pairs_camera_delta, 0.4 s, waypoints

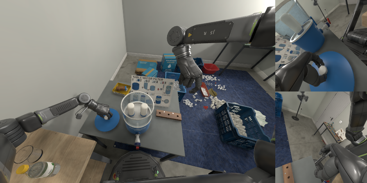R 236 -26 444, 4 72 69, 47 60 -65, 52, tips 14 13 125, 24 80 125, 6 80 125, -10 40 66, -21 39 59. L -239 195 697, 0 65 76, -99 -8 7, 26, tips 15 -26 124, 24 -67 125, 7 -68 125, -10 -40 60, -21 -40 55. Base. Head -4 46. Camera 698, 0 -66 -75

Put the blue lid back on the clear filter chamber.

R: position x=+0 y=+0 z=+0 thumb thumb_x=-1 thumb_y=+0 thumb_z=+0 index index_x=+0 index_y=+1 index_z=+0 middle middle_x=+0 middle_y=+0 middle_z=+0 ring ring_x=+0 ring_y=-1 ring_z=-1 little little_x=+0 little_y=+0 little_z=+0 | L: position x=+0 y=-10 z=-12 grip=-15 thumb thumb_x=+1 thumb_y=-11 thumb_z=-3 index index_x=-1 index_y=+6 index_z=-2 middle middle_x=+0 middle_y=+5 middle_z=-1 ring ring_x=+0 ring_y=-2 ring_z=-3 little little_x=+0 little_y=-1 little_z=-2 | base forward=+0 left=+0 turn_left=+0.0
